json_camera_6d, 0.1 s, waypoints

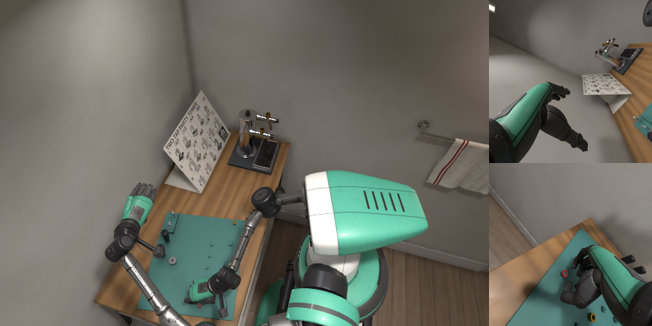R -159 515 1222, -2 64 76, -100 2 -4, 15, tips 17 26 106, 17 68 107, 6 43 74, -10 40 66, -21 39 59. L -325 140 1082, -26 3 97, -40 91 -13, 96, tips 15 12 123, 21 -106 124, 4 -106 125, -13 -107 122, -28 -104 102. Base. Camera 2084, 2 -65 -76
{"right": {"position": [-0.159, 0.515, 1.222], "rotation": [0.039, 0.765, -0.643, -0.999, 0.018, -0.039], "gripper": 0.015, "thumb": [0.017, 0.026, 0.106], "index": [0.017, 0.068, 0.107], "middle": [0.006, 0.043, 0.074], "ring": [-0.010, 0.040, 0.066], "little": [-0.021, 0.039, 0.059]}, "left": {"position": [-0.325, 0.140, 1.082], "rotation": [0.879, 0.419, 0.225, -0.399, 0.907, -0.131], "gripper": 0.096, "thumb": [0.015, 0.012, 0.123], "index": [0.021, -0.106, 0.124], "middle": [0.004, -0.106, 0.125], "ring": [-0.013, -0.107, 0.122], "little": [-0.028, -0.104, 0.102]}, "base": [0.000, 0.000, 0.000]}

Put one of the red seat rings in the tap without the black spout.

{"right": {"position": [-0.160, 0.514, 1.221], "rotation": [0.041, 0.770, -0.636, -0.999, 0.017, -0.044], "gripper": 0.015, "thumb": [0.017, 0.026, 0.106], "index": [0.017, 0.067, 0.108], "middle": [0.007, 0.043, 0.074], "ring": [-0.010, 0.040, 0.065], "little": [-0.021, 0.039, 0.059]}, "left": {"position": [-0.324, 0.140, 1.082], "rotation": [0.880, 0.417, 0.226, -0.398, 0.908, -0.129], "gripper": 0.096, "thumb": [0.015, 0.012, 0.123], "index": [0.021, -0.106, 0.124], "middle": [0.004, -0.106, 0.125], "ring": [-0.013, -0.107, 0.122], "little": [-0.028, -0.104, 0.102]}, "base": [0.000, 0.000, 0.000]}
